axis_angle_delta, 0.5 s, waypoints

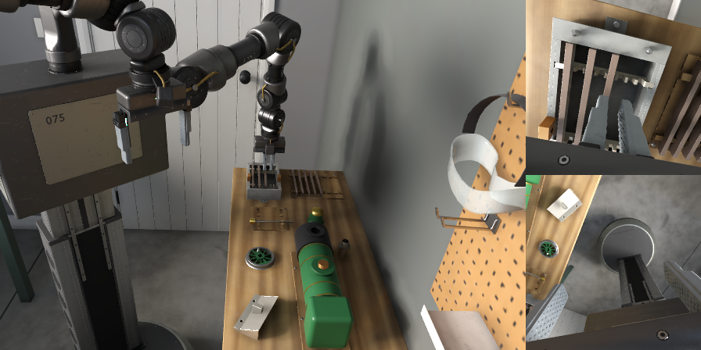R 311 60 494, 0 0 -100, 0 -100 0, 110. L -26 672 67, 0 0 -100, 63 78 0, 13. Base. Camera 944 -251 875, -62 57 -53, 65 76 6

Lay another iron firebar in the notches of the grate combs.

right position: 0.0 -0.1 0.0
left position: 11.3 15.7 -1.0; rotation: -0.39 -0.91 -0.14 0.1
base: 0.0 0.0 0.0
